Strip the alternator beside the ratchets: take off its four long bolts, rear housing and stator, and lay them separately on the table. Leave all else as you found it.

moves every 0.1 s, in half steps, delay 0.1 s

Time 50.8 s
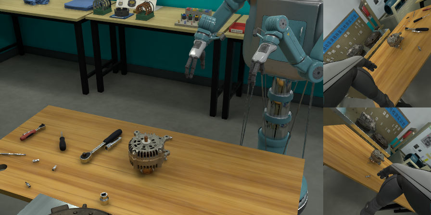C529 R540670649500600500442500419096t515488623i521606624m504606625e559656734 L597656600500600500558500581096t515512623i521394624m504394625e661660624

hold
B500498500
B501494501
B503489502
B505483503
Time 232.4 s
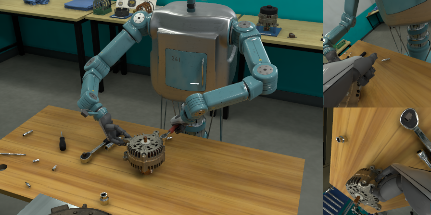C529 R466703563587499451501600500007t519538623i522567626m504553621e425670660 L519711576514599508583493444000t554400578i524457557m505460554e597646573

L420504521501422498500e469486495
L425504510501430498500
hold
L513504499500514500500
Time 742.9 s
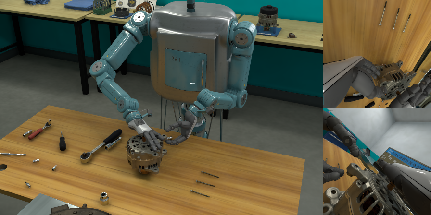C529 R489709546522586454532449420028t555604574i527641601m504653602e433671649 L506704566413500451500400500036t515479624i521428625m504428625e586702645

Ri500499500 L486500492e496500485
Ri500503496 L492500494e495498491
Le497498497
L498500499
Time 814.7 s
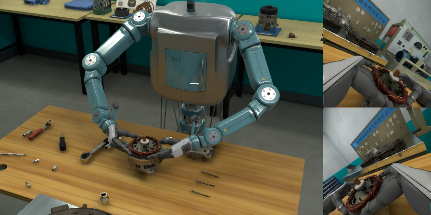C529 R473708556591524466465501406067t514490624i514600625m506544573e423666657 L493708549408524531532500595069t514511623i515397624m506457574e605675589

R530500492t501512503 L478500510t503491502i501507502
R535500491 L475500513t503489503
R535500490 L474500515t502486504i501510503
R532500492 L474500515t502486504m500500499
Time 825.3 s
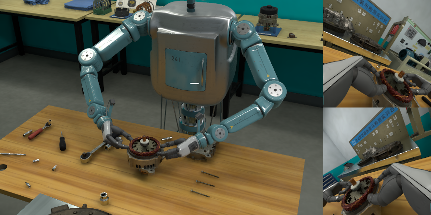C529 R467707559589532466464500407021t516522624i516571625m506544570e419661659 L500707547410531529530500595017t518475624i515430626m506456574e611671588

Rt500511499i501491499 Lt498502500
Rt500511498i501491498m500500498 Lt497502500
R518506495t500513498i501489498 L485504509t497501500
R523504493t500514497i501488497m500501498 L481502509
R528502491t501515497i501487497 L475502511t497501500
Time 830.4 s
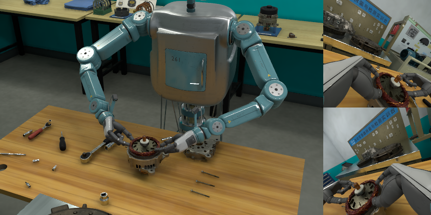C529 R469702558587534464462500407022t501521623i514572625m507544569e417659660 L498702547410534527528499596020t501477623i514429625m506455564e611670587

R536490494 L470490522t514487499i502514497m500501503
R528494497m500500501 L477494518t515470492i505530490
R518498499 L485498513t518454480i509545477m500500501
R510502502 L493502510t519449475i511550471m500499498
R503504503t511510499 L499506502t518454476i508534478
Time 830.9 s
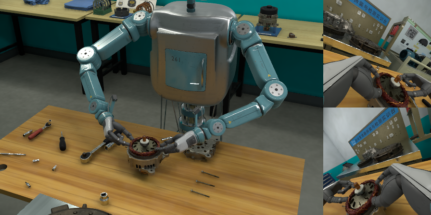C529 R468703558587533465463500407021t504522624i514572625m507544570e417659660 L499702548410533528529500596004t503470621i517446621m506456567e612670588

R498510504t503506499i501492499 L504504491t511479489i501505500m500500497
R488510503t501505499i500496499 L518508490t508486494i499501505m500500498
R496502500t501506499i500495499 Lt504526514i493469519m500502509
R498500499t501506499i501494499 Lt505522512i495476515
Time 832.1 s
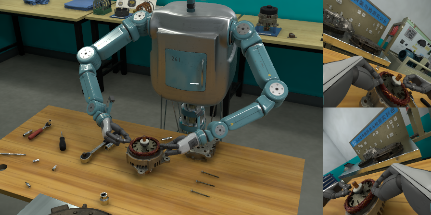C529 R467704559589531466464500407000t516542621i517553622m507544569e417659660 L500704547409531529530500595000t508451621i519458622m506457574e612669588

Rt499496503i499505503 Li501495502
Rt499498503i499503503 Lt504505502i501493502m500500497
Rt499501501i499498501 Li501494502m500500499
Rt499504500i500496500 Lt503503502i501494503m500500499
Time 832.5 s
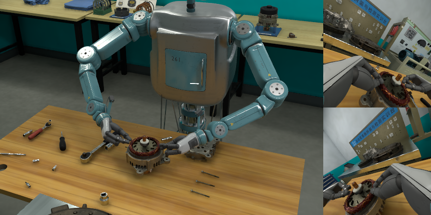C529 R467703559589531466464500407000t516540624i516557626m506544574e417659660 L500704547409531529530500595000t509452621i520458622m506457571e612669587

R503502499i500494500 L501500498m500500499
R499502502t501513495i503486495m500500499 L505500498m500500498
R495502502500502500500t503531484i506469483m500500497 L508500497500498500500t503504501
R490500507496508500500t507546469i511456466 L512498497497496501500t502505501i500496501
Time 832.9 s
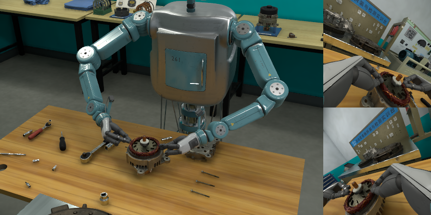C529 R466704559589531466464500407000t516543624i517552625m506544574e417659660 L501704547409531529530500595000t509452621i520455624m506457569e613669587

R486498511493516501500t508547466i511455463m500500497 L515498496494490504500i501496501m500500501
R487500514490524502500m501500497 L518500495491484505500t502503501i501496501m500500501
R490502513488528501500t512542469m501500497 L518504495490480507500t502503501i501496502m500499500
R490504513488530501500t512530477i505480482m500500497 L515504496490478507500m500500499
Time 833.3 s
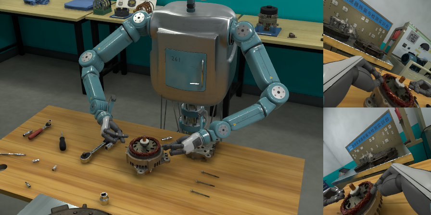C529 R464704561583530453452495412000t509559616i521530613m506546569e418666668 L504703546407530520522505597000t509453621i521455623m506457570e615675593

R490504513488528501500t511522484i503488491m500501498 L515504496490478507500m500500499
R490502508491522500500t509516490i502494497m500501498 L510502498491484505500
R493502506494516499500t507507496i501499500m500501498 L505504498494490504500
Rt505500500i500503502 Li501498501
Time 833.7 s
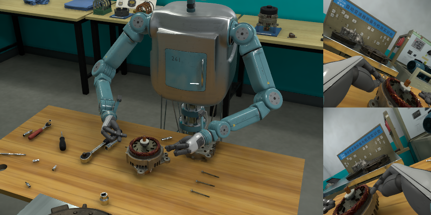C529 R462704563573527437438488423000t511561614i520532615m506549568e429683681 L506704544404527505509512599000t509454621i521454624m506456569e613687606

Rt503475508i498521510m500495507
R498498499t503477508m500494507
Rt503479508i499519509 L500500500
Rt504483505 Lt500501500
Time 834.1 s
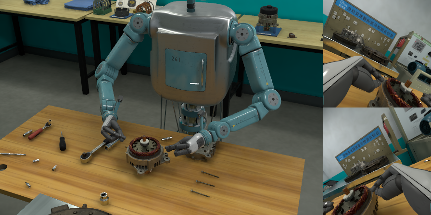C529 R461704563572526436436488424000t509547619i519542622m506544574e432686683 L506704544404526504508513599000t510454621i522453625m506456569e612689608

Rt504486503 Lt508499500i499489503m500501503
Rt503495501i500502501 Lt531487494i501469505m499499523
Lt545474482i505439498m497466553
Ri499499500 Lt541460467i510422476m497411543
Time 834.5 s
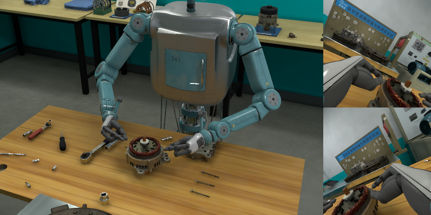C529 R461704563572526436436488424000t513533623i519553626m506544574e432686683 L506704544404526504508513599000t529449619i522432629m506458584e612689608

Rt501501501i499499500 Lt515456460i506438470m499394507
Rt501502501 Lt501467468i502466477m501424480
Ri499499500 Lt499482480m501478488
Rt501504500 Lt498494493i496502503
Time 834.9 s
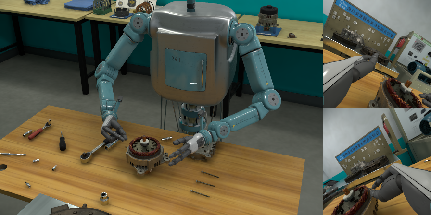C529 R461704563572526436436488424000t514535624i518552626m506544574e432686683 L507704544404526504508513599030t557401577i529361602m504351607e612689608

Rt501504500i500499500 Lt500509507i491529521m499538518
Rt501505500i499499500 Lt493525514i489562528m500579507
Rt501504500 Lt482539512i493577518m502590473
Rt501505500 Lt469546499i498558505m503563450
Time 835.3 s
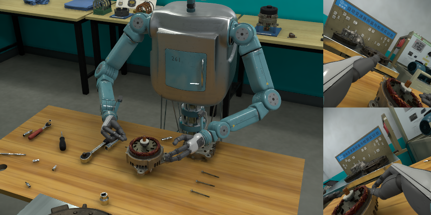C529 R461704563572526436436488424000t515539624i517551626m506544574e432686683 L507704544404526504508513599000t551414585i518403627m504414624e612689608

Rt501503499i501496499m500500499 Li500530497
Rt501505498i501495498m500500497 Lt485519496i499510498
Ri501496499 Lt493507497i500506498m500501495
Rm500500497 Lt497502498i500504499
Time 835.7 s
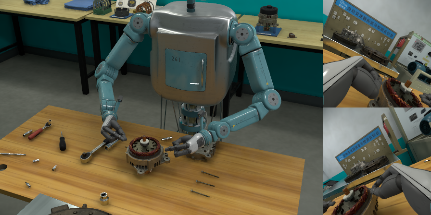C529 R461704563572526436436488424000t515540624i517550625m506544572e432686683 L507704544404526504508513599000t524454583i517447626m506456576e612689608

Rt507504500i499507502m500499502 Lt498502498i500504499
Rt531518492i498536503m500501522
Rt545533479i500568491m498535551
Rt539543465i505578474m498590540
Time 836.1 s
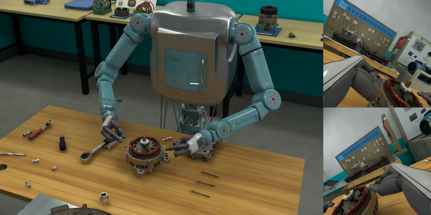C529 R461704563572526436436488424000t535549622i515572629m506543586e432686683 L506704544404526504508513599000t522456580i517452625m506456575e612689608

Rt513546459i508555472m499601509
Rt498534468i509527480m501570483
Rt495517484i507510491m501528482
Rt494504497i502501499m500506495
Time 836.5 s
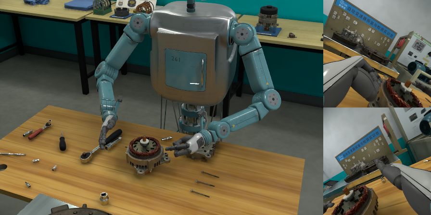C529 R461704563572526436436488424027t562600577i524638603m504646610e432686682 L506704544404526504508513599000t521456580i517452625m506456575e612689608

Rt497490508i493470521m499474514
Rt491475513i490436528m500420512
Rt481462510i493424519m502402474
Rt468455498i498441504m503429454
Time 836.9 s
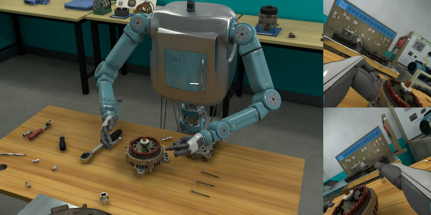C529 R461704563572526436436488424000t552586587i517597627m504591624e432686683 L506704544404526504508513599000t521456580i517452625m506456575e612689608

Rt475467493i501470497
Rt483479494i501488498m501496486
Rt493495496m500499494
Rt496496498i501494498m500500496
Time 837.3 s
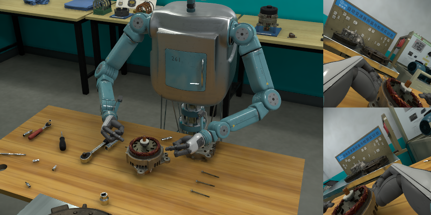C529 R461704563572526436436488424000t523547582i517553626m506544578e432686683 L506704544404526504508513599000t521456580i517452625m506456575e612689608

R503502499t498498499i500496499 L497502501
R506502496 L494502504500498500500
R511504494499500502500 L489506506
R517506492i500501500 L483508508
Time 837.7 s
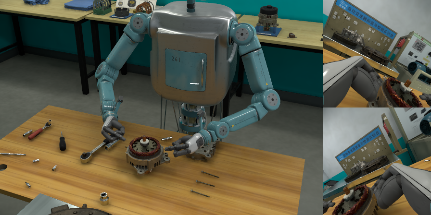C529 R462704562572526436436488424000t521544580i517547624m506544575e433686682 L506704545404526503507512599000t521456580i517452625m506456575e612689609

R519508493 L484508506
R516508494 L484506506
R513506495 L487504505
R508504497i500502501 L492502503
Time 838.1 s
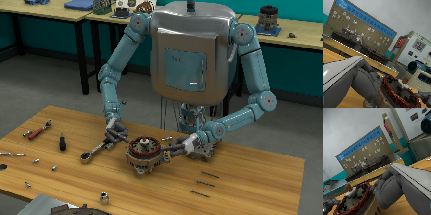C529 R466706561572526435436487424000t521544580i518546624m506544575e436688681 L502706546404526503507512599000t521456580i517452625m506456575e608691611

L497500501
hold
hold
R503500499 L497500501
R508500497 L492500503
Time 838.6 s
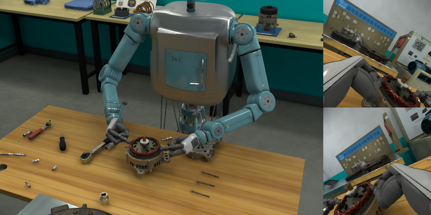C529 R466706561572526435436487424000t521544580i518548625m506544575e437689680 L502706546404526503507513599000t521456580i517452625m506456575e607692611

R513500495 L489500504
R513500495 L487500505
R516500494 L486500507
R521500492i499500500 L481500509
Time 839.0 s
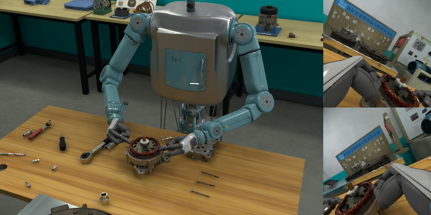C529 R467706560571527435436487424000t521544580i518548625m506544575e438690680 L500706547404527503506513599000t521456580i517452625m506456575e606692611

R526500490 L475500511
R532500488 L472500514502502501500
R534500487 L469500515
R537500486 L467500516
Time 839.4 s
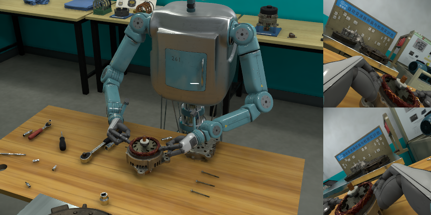C529 R467706560570527434435487425000t521544580i517547624m506544575e439690680 L500706547404527502505512599000t521456580i517453624m506456575e605693612

R537498486 L465498515
hold
R537498486 L464498517
hold
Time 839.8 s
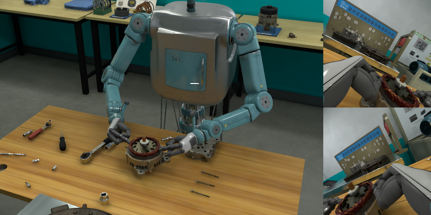C529 R467706560570527434435487425000t521544580i517549625m506544575e440691680 L500706546404527501505512599000t521456580i517451625m506456575e605693612

R537498486
Ri500498499 L466498518i501505499
R537498486 L465496519
R537498486i500497499
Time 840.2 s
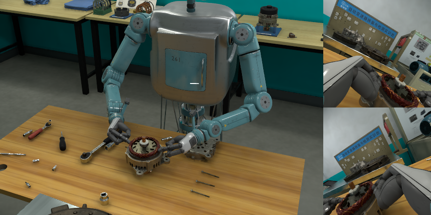C529 R468706560570527434435487425000t521544580i517549625m506544575e440691680 L500706546404528501504512599000t521456580i516446626m506456575e605693613

R539498487i500497499 Li501508498
Ri500497499 Li501509498
Ri500501500
hold
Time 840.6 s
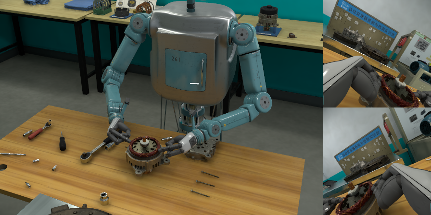C529 R468706560570527434435487425000t521544580i518544623m506544575e440691681 L500706546404528500504512599000t521456580i516445626m506456575e605693613

Ri499504502 Li502513496
Ri498508504
Ri498511505 Li503518494
L470494522i503519493
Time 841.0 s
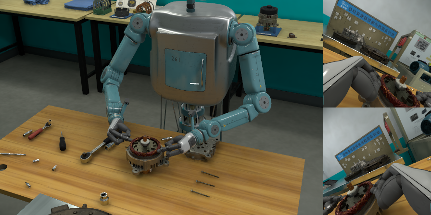C529 R468706560571528435436487425000t521544580i519536620m506544575e439690680 L499706546404528500504512599000t521456580i516444627m506456575e604693613

R539492482i497514505 L469492521i503517494
R540488483i498512504 L466490522i503515494
R540486485i498509503 L463486523i502512495
R537484486i499503501 L460482521
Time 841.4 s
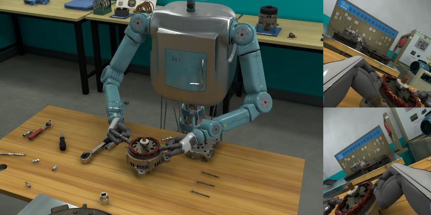C529 R468706560570528435435488425000t521544580i516554626m506544575e439691680 L500706546404528501504512599000t521456580i519458622m506456575e605693613

R532484492i501494499 L465478515i500498501
R530482496i502485498 L468478512
R528480497i503477497 Li500494504
Ri504473496 Li499487508
